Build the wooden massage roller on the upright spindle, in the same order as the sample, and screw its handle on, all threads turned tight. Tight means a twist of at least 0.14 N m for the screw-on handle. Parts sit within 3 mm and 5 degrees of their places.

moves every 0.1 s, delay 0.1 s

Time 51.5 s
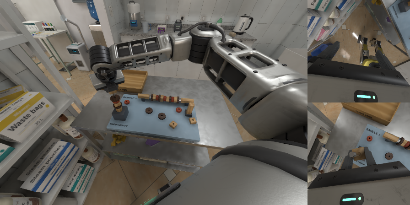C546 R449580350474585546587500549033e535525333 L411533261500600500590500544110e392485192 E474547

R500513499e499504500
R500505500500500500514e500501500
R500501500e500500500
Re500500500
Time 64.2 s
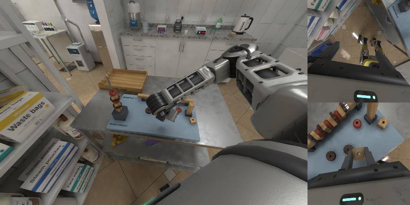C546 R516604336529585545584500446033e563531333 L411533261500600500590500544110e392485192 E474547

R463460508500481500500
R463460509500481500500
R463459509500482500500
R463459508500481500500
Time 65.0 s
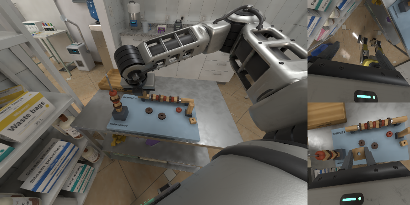C546 R486572342503585553600499496033e553514333 L411533261500600500590500544110e392485192 E474547

R462461508500481500500
R462465508500481500500
R458473509501481500500
R454483510501481501500
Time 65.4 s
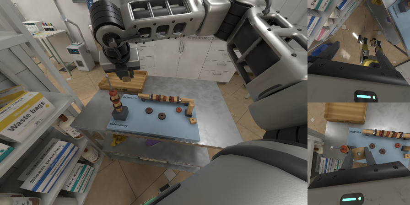C546 R470555345489585551597499523033e547507332 L411533262500600500590500544110e392485192 E474547

R455493509500483501500
R462499508500486500500
R474502506500491500500
hold
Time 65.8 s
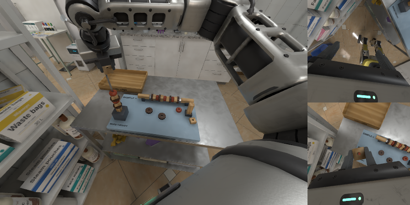C546 R450551349476585546588499547033e535508330 L411533261500600500590500544110e392485192 E474547

R498501501501499501500
hold
R500501500500500500500
R500502500
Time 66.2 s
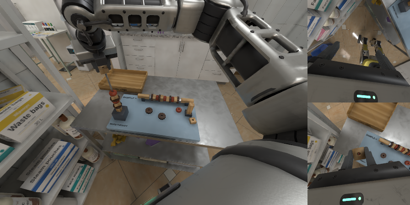C546 R449551350474585547587500549033e535508331 L411533261500600500590500544110e392485192 E474547

R501504500
R501508499
R500510500
R500516500
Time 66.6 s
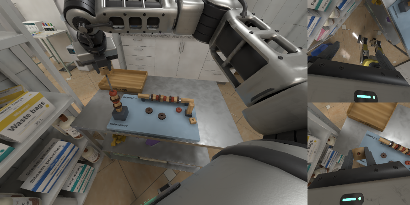C546 R449553350474585546587500549033e535510331 L411533261500600500590500544110e392485192 E474547

R500525500
R500535500
R500542500
R500541500e500517503
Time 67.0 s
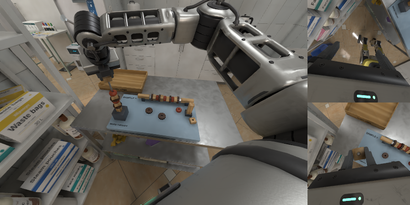C546 R449563350474585546587500549033e535514332 L411533261500600500590500544110e392485192 E474547

R501532500e500513502
R500519500e500508501
R500509500
R500503500500500500514
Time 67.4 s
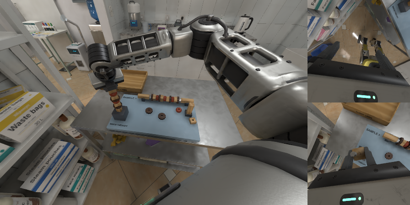C546 R449577350474585547587500549033e534520333 L411533261500600500590500544110e392485192 E474547

hold
hold
hold
R504499493
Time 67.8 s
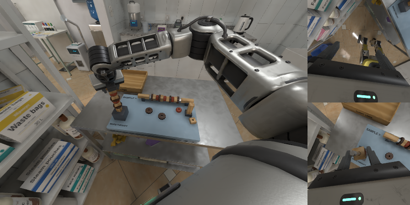C546 R449578350474585547587500549047e534520333 L411533261500600500590500544110e392485192 E474547

R510499482
R517506473500501500516
R522519468
R525534473500503499500
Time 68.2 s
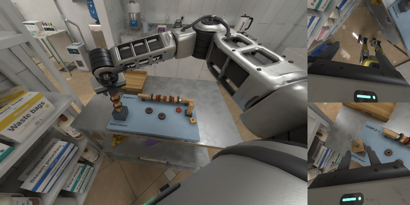C546 R454579341474585547588500548063e538521334 L411533262500600500590500544110e392485192 E474547

R526545485500504500500e508520502
R528547499500504500500
R533542513499504500500
R537537523499504500500
